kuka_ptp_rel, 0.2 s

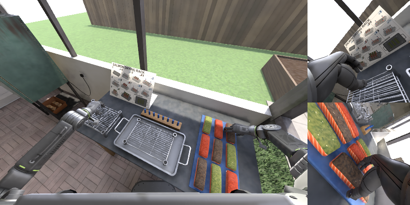R joints 28 62 -53 41 140 -58 -131, 442 -535 30, 30 -7 -95, 38 92 5, 64, tips 13 1 104, 20 78 105, 6 77 105, -8 33 55, -18 33 49. L joints -1 53 -10 111 27 -38 25, 530 331 175, 39 -1 -92, -91 14 -39, 27, tips 13 -20 104, 20 -59 105, 6 -59 105, -8 -33 56, -18 -33 50. Torso joints 872. Base. Head 0 49. Camera 132 -1 700, 66 0 -75, 0 -100 0

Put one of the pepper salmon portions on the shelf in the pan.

R: PTP_REL {A1 0.09, A2 -0.09, A3 0.00, A4 -0.18, A5 -0.06, A6 -0.09, A7 -0.02}
R: GRIP(60.0)
R: SET_thumb({thumb_x -0.1, thumb_y 2.1, thumb_z 0.0})
R: SET_index({index_x 0.1, index_y -3.6, index_z 0.1})
R: SET_middle({middle_x 0.0, middle_y -2.9, middle_z 0.1})
L: PTP_REL {A1 0.08, A2 -0.03, A3 -0.05, A4 -0.03, A5 0.00, A6 -0.04, A7 -0.02}
L: GRIP(26.2)
